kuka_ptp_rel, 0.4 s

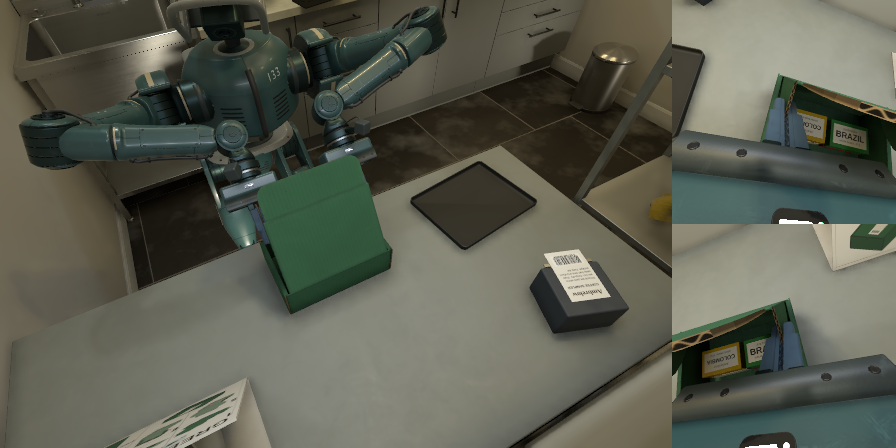R joints 121 37 -110 123 -120 76 98, 503 -119 951, 76 -3 -65, -8 -100 -4, 2. L joints 121 33 -110 122 -121 74 99, 506 100 950, 76 1 -65, 4 -100 4, 2. Torso joints 247. Base. Camera 999 -190 1542, -59 26 -76, 46 89 -5

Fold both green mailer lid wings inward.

R: PTP_REL {A1 -1.22, A2 -0.53, A3 -4.56, A4 6.41, A5 -13.45, A6 2.80, A7 8.62}
R: GRIP(1.3)
L: PTP_REL {A1 -1.32, A2 -0.02, A3 -4.34, A4 6.46, A5 -13.45, A6 2.30, A7 8.36}
L: GRIP(0.0)
